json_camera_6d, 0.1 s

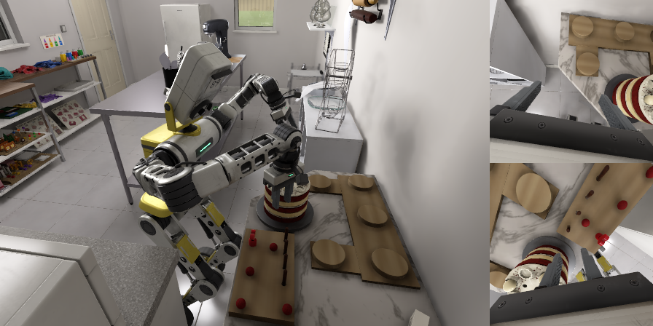R 109 112 781, 1 85 53, -81 32 -50, 36. L 196 -127 1101, 48 82 32, -32 50 -80, 110. Base. Camera 676, 0 -85 -53
{"right": {"position": [0.109, 0.112, 0.781], "rotation": [0.590, 0.427, -0.685, -0.807, 0.318, -0.497], "gripper": 0.036}, "left": {"position": [0.196, -0.127, 1.101], "rotation": [0.817, -0.279, -0.505, -0.324, 0.503, -0.801], "gripper": 0.110}, "base": [0.000, 0.000, 0.000]}

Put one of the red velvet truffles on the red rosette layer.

{"right": {"position": [0.096, 0.163, 0.771], "rotation": [0.589, 0.427, -0.686, -0.808, 0.315, -0.498], "gripper": 0.036}, "left": {"position": [0.196, -0.127, 1.101], "rotation": [0.817, -0.279, -0.505, -0.323, 0.504, -0.801], "gripper": 0.110}, "base": [0.000, 0.000, 0.000]}
